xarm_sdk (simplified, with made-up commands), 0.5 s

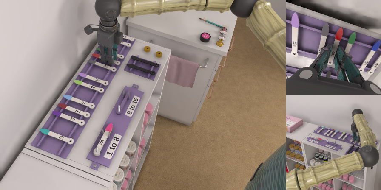R 847 -72 28, 0 0 -100, 32 -95 0, 19. Camera 289 515 862, 33 -51 -79, -77 -63 9
arm.set_servo_cartesian([847.4, -72.3, 28.0, 179.9, 0.3, 18.9])
arm.set_gripper_position(145)

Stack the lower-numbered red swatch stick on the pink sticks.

arm.set_servo_cartesian([847.5, -72.5, 26.7, 179.9, 0.3, 19.0])
arm.set_gripper_position(2)
